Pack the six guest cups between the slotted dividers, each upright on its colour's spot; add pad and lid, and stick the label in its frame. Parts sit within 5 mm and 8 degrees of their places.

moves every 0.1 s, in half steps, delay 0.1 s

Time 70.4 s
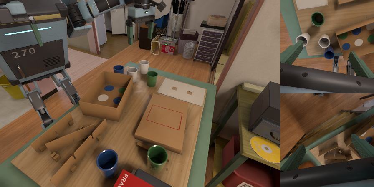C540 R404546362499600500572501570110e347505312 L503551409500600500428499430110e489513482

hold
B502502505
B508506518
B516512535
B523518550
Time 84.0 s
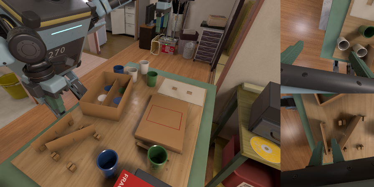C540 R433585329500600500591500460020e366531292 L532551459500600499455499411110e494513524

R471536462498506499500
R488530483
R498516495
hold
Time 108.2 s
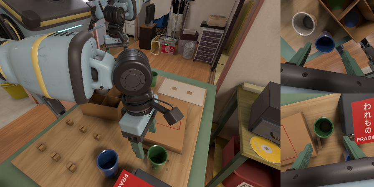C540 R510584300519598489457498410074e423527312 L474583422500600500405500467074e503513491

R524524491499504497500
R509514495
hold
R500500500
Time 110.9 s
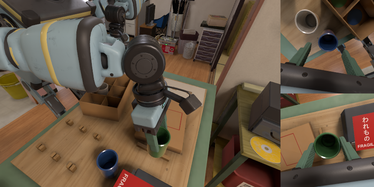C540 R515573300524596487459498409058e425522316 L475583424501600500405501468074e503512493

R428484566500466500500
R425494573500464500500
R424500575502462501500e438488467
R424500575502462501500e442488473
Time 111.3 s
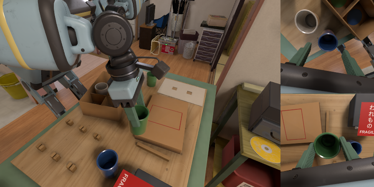C540 R500569315526596493482498402058e410517306 L475583424501600500405501468074e503512493

R424500575502462501500
R424500575500462500500
R422502574500462500500
R422502574501462503500
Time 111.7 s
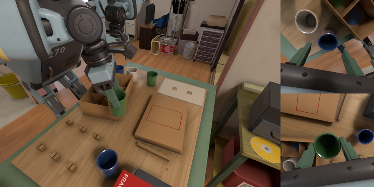C540 R484569331527596501511498401058e398516301 L475583424501600500405501468074e503512493

R422502574501462503500e467498489
R424504575502462501500e472494494
R427512572502464501500
R434520562500468500500
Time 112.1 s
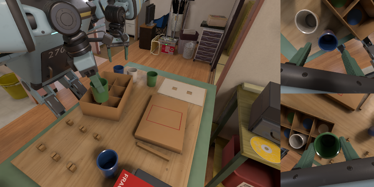C540 R467570348524597509538499408058e390515298 L475583424501600500405501468074e503512493

R454526543500476500500
R477528522501488503500
R491520509501496503500
hold
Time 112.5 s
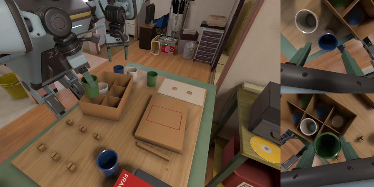C540 R457575358522597513554499416058e389518297 L475583424501600500405501468074e503512493

hold
R502516501502500501500
R502536501
R500558500e508518497
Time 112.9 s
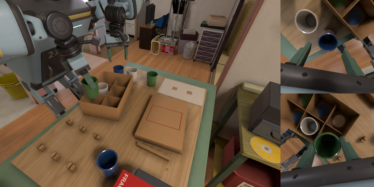C540 R457577358521597514554500416058e389519297 L475583424501600500405501468074e503512493

R500570500e511526496
R500570500e512526497
R500558500
R500540500
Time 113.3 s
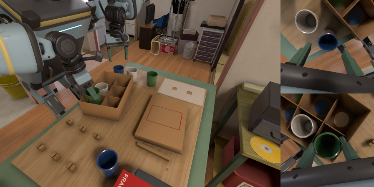C540 R457591358521597514554500416058e392524296 L475583424501600500405501468074e503512493

R499524502500500500507
R499510502
hold
hold
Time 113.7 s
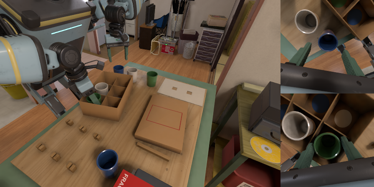C540 R457598358521597514555500416065e393527296 L475583424501600500405501468074e503512493

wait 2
R501472498 L497510501
R503444495 L496522500
R513438473499506502500 L497524501
R523448445497514505500 L500520500
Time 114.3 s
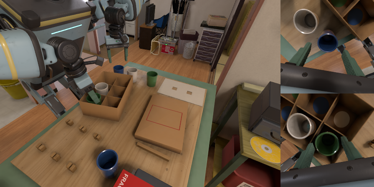C540 R457591358521597514555500416065e392524296 L474585424501600500405501468074e503513492

R532468420498520510500e487486500 L500512500
R538486407497522512509e494494499
R541496402497522512500e504498502
R542500400495522511500
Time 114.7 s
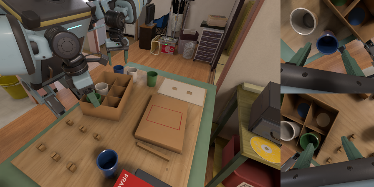C540 R463584342517598510543501410073e389522296 L474588424501600500405501468074e504515492

R544502399495524511500
R543502401495524511500
R541502402495522511500
R540502404495522511500
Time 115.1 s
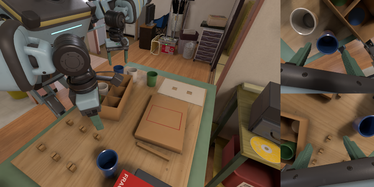C540 R472583319509599505526502403074e393523297 L474588424501600500405501468074e504515492

R537502409495522511500
R533502418496520509500
R526502439495514506500
R517502464496508505500
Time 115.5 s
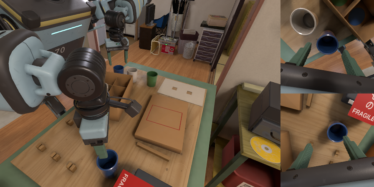C540 R480583299502600501510501400074e402524300 L474588424501600500405501468074e504515492

R508500484497504501500
hold
hold
R502500501
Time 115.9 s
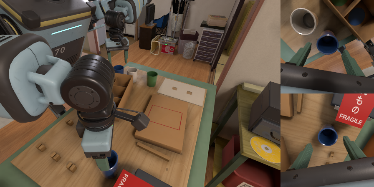C540 R482583294500600500506500400074e405525301 L474588424501600500405501468074e504515492

L501502498
L501510498501502503500
L498520499
L498532499
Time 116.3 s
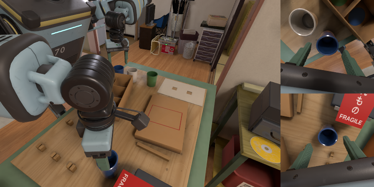C540 R482583294500600499506499400074e405524301 L474589424500600501405500469074e504515491

L500538500
L500532500
L500522500
hold
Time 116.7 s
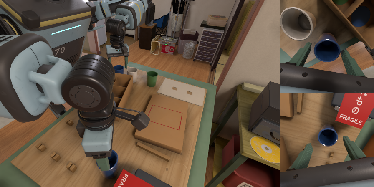C540 R482584294500600499506499400074e405525301 L474596424499600501405500469074e506520490

L500504500
L500500500500500500482
hold
hold
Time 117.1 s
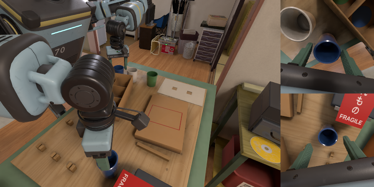C540 R482583294500600499506499400074e405524301 L474597424499600501405500469061e506521489

hold
hold
L500500500500500500496
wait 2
L500484500
L500466500e494478508
L500444500e490466513
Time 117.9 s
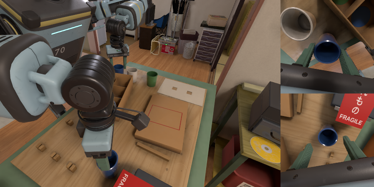C540 R482584294500600499506499400074e405525301 L474595424499600501405500469059e506520490

L501424498e486460516
Re501492503 L499412497e483456512
L496410489500498500500e482454505
L486426463500490500500e483456470
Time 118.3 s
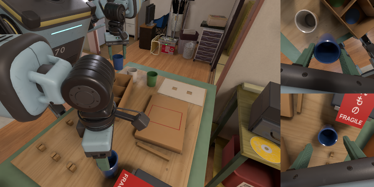C540 R482583294500600499506499400074e405524301 L474578423499600501405500469059e503512493

L476448436500482500500e484462435
L470474418500478500500e485474414
L468496412500476500500e484484407
L470514422500478500500e483494413
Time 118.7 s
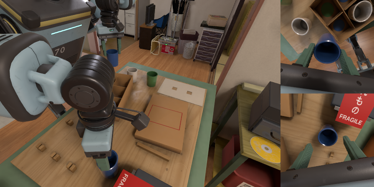C540 R482584294500600499506499400074e405524301 L468569409499600501410500456059e499504481

L476524436498482499500e486502430
L486528463498488499500e493508457
R500500500 L494524484e498508479
L500514496
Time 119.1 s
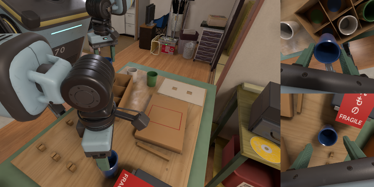C540 R482584294500600499506499400074e405524301 L464574397500600501416500446059e496503465

L500504500
hold
L500500500
L500502500
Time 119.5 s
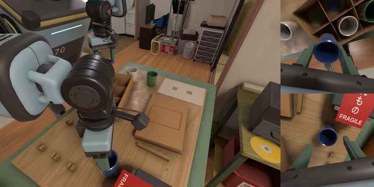C540 R482583294500600499506499400074e405524301 L464575397500600501416500446059e496504465

L500514500500498500500
L500532500
L500554500
L500570500e508532482
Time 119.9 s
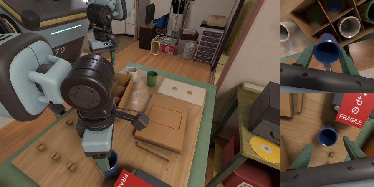C540 R482583294500600499506499400074e405524301 L464580397500600501416500445059e497506464

L500568500e505528480
L500556500500500500500
L499538502
L499524502500500500510
